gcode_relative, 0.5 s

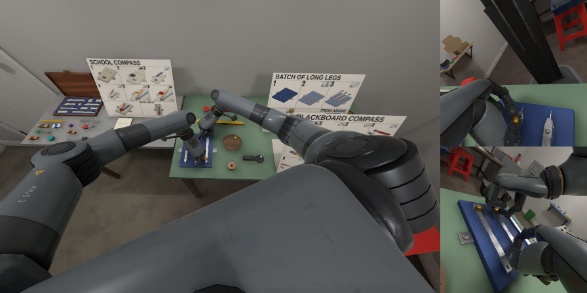R 542 -135 21, -2 14 -99, -14 98 14, 0, tips 35 77 94, 30 110 120, 6 40 65, -13 38 59. L 428 -39 23, 0 0 -100, 94 34 0, 2, tips 17 -32 107, 25 -57 109, 6 -45 64, -13 -42 57. Base. Head -24 61. Camera 109 -26 695, 44 -19 -88, -40 -92 0

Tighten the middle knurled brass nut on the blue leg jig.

T2 G91 G1 X0.0 Y0.0 Z0.0 A0.0 B0.0 C0.0 S12.2
T2 M100 (thumb) -0.1 10.8 1.0
T2 M100 (index) 1.1 -11.4 2.1
T2 M100 (middle) 0.0 0.1 2.0
